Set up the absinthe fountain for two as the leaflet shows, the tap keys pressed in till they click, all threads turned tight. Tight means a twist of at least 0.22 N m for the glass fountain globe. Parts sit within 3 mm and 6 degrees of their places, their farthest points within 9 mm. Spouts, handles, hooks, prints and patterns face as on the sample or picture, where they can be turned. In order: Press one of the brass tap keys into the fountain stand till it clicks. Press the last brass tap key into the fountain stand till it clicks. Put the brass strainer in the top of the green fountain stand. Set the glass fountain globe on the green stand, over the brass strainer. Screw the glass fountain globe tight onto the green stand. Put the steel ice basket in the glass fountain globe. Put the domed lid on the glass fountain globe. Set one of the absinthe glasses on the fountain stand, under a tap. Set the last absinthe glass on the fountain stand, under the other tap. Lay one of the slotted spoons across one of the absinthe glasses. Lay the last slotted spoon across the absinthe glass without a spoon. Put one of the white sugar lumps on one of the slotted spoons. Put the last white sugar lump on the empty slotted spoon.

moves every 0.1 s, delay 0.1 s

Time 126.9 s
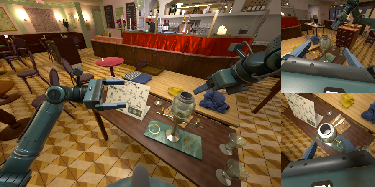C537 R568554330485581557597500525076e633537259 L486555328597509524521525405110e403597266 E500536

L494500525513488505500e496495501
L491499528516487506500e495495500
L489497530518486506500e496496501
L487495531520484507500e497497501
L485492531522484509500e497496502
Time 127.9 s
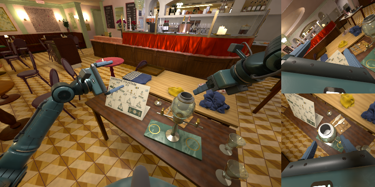C537 R568555330485581557597500525076e633537259 L471545358566494575536590475110e399592268 E500536

L481471514534484518500e496495503
L483468508535484520500e496495502
L487467502536484522500e497494502
L492466496537484523500e497494503
L498468490538485525500
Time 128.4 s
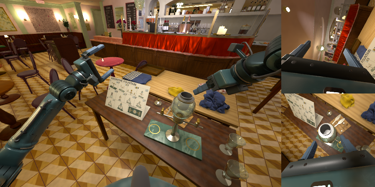C537 R568555330485581557597500525076e633537259 L463530361551467580501593538110e397589269 E500536

L504471485538487527500
L509475480539488528500
L514482476539488529500
L520490475539489531500
L524498474539490533500e495492502
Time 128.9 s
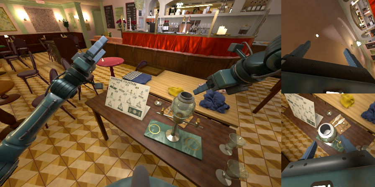C537 R568554330485581557597500525076e633537259 L469516350561444556447523581110e394585270 E500536

L526508475538491534500e497494501
L528519476538492535500e496494501
L527526480536493535500e495493502
L524534485534494536500e495492502
L519541490533495537500e496492501
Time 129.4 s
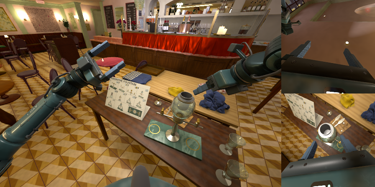C537 R568554330485581557597500525076e633537259 L484527339587464533451435558110e392581271 E500536

L513546495531496537500e496492501
L508551500529497537500e495492501
L500552505526497537500e495492501
L493552509524498537500e496493501
L486550512522498536500e496493500
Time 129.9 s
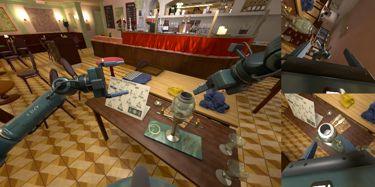C537 R568555330485581557597500525076e633537259 L486554339594514531511401511110e390578271 E500536

L480547515520498535500e496493500
L474544517519498535500e496494500
L469539518516498533500e496494500
L466534518513497532500e496494500
L464528518512497530500e498495501
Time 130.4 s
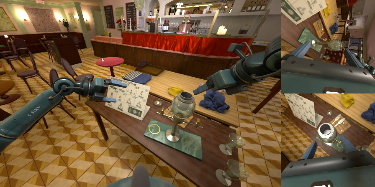C537 R568555330485581557597500525076e633537259 L474575347573552543563424485110e388574271 E500536

L463523517510497528500e498496500
L463519515508497526500e498496500
L464514513507497524500e498496500
L466510511506497522500e498496500
L469507510505497519500e498496500
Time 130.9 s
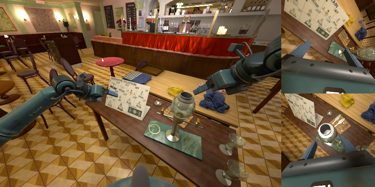C537 R568555330485581557597500525076e633537259 L452586355536574558593471480110e386572271 E500536

L472505508504497516500e498497500
L476503506503497514500e499498500
L480501505502498512500e500498501
L484501504502498509500e500499500
L488501502501498507500
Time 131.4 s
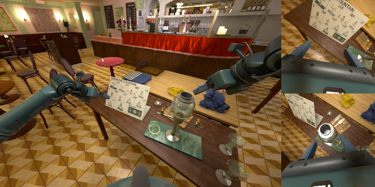C537 R568555330485581557597500525076e633537259 L440588358514577563598496483110e386571271 E500536

L493500501501499504500
hold
L499500500
hold
hold
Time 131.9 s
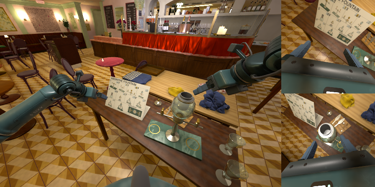C537 R568555330485581557597500525076e633537259 L438588359511576564599500484110e385571271 E500536

L499500500500500500460
L495501500500498500460
L488502500500496500460
L477504500499493500460
L466505499499489500460
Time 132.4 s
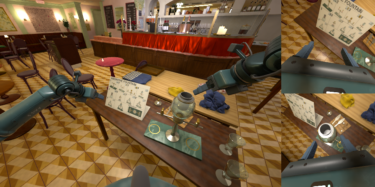C537 R568555330485581557597500525076e633537259 L432589359507577564599500489082e384570269 E500536

L456507499500486500460
L449508499500484500467
L446508498499483500500
L447508498499483500500
L454507499499485500500
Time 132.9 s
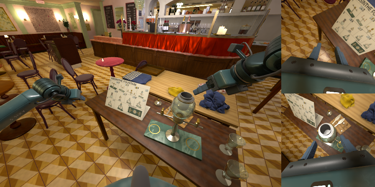C537 R568555330485581557597500525076e633537259 L403593358487578562598500521040e378567259 E500536

L461506499500487501500
L473504499500491501500
L483502499500494500500
L492501499
hold
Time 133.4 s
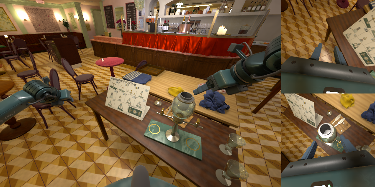C537 R568555330485581557597500525076e633537259 L393595357479578559594500533040e376565256 E500536

L500500500
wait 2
B501499495
B502498486
B504496475
B505495466
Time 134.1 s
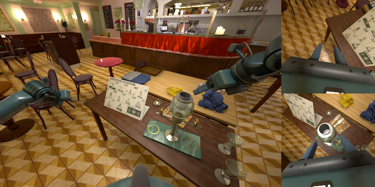C537 R568555330485581557597500525076e634537258 L393595357479578559594500533040e377565258 E500536

R501500500 B506493457
B507492449
B509491441
B510490434
B510488428
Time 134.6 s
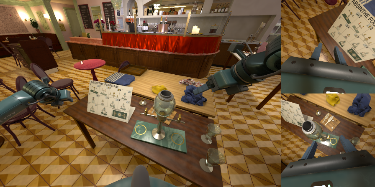C537 R568555330485581557597500525076e633537259 L393595357479578559594500533040e376565256 E500536

B511488424
B511487421
B511487420
B511487419
B511488420
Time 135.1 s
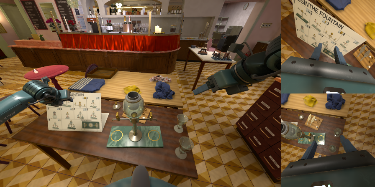C537 R568555330485581557597500525076e635537256 L393595357479578559594500533040e378565261 E500536

B511488423
B511488427
B510489431
L500499500500500500500 B509490435
B508491443
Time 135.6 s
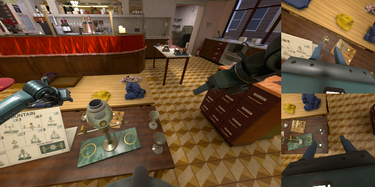C537 R568555330485581557597500525076e635537256 L393595357479578559594500533040e377565260 E500536

B507492451
B506494459
B505495469
B503497479
B502498489
